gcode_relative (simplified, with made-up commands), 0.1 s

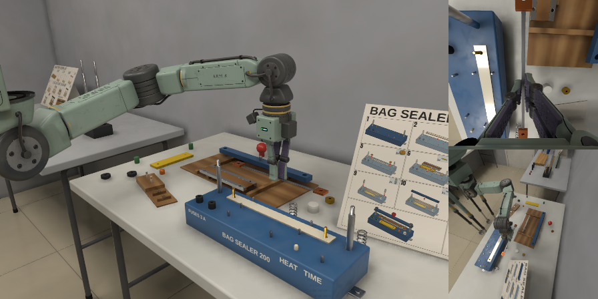R 712 -282 114, 0 0 -100, 100 0 0, 5. Base. Camera 83 -788 462, 64 70 -33, 73 -68 -4

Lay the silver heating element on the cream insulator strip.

G91 G1 X-17.0 Y-15.9 Z3.6 A0.0 B0.0 C0.0 S0.2
